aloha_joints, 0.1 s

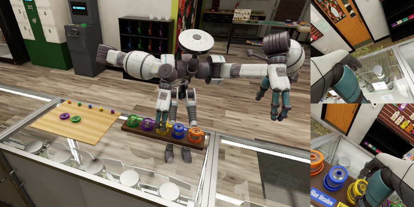R joints -13 126 65 118 76 -81 82, 719 -242 86, 2 -1 -100, 94 -33 3, 44, tips 21 23 153, 34 87 154, 8 88 154. L joints 146 39 -73 87 76 -95 45, 830 173 265, 0 0 -100, -100 0 0, 119, tips 21 14 152, 30 -130 154, 6 -130 154. Torso joints 282. Base. Camera 1462 -301 678, -84 2 -54, 1 100 2
[2.546, 0.674, -1.278, 1.513, 1.331, -1.657, 0.794, 1.00, 0.021, 0.014, 0.152, 0.030, -0.130, 0.154, 0.006, -0.130, 0.154, -0.232, 2.194, 1.138, 2.067, 1.329, -1.414, 1.430, 0.37, 0.021, 0.023, 0.153, 0.034, 0.087, 0.154, 0.008, 0.088, 0.154, 0.282, 0.000, 0.000, 0.000]

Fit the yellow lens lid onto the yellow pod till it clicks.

[2.545, 0.671, -1.279, 1.507, 1.330, -1.656, 0.791, 1.00, 0.021, 0.014, 0.152, 0.030, -0.130, 0.154, 0.006, -0.130, 0.154, -0.246, 2.194, 1.127, 2.070, 1.317, -1.403, 1.438, 0.25, 0.023, 0.049, 0.147, 0.032, 0.074, 0.151, 0.008, 0.075, 0.150, 0.281, 0.000, 0.000, 0.000]
